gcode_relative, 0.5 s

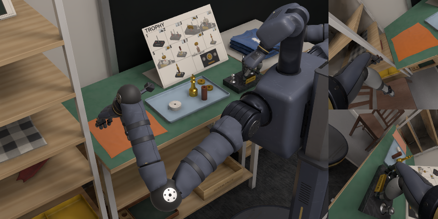R 418 -336 829, 20 -2 -98, 18 98 1, 40, tips 15 9 125, 15 83 126, 6 45 63, -10 42 56, -22 41 51. L 407 454 1009, 0 0 -100, -100 0 0, 96, tips 15 12 123, 21 -106 124, 4 -106 125, -13 -107 122, -28 -104 102. Base. Camera -546 1112 1918, 59 -55 -59, -71 -70 -6

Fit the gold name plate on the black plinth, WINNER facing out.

T1 G91 G1 X0.0 Y0.0 Z0.0 A0.0 B0.0 C0.0 S43.7
T1 M100 (thumb) -1.0 -17.8 0.9
T1 M100 (index) -0.8 17.7 1.3
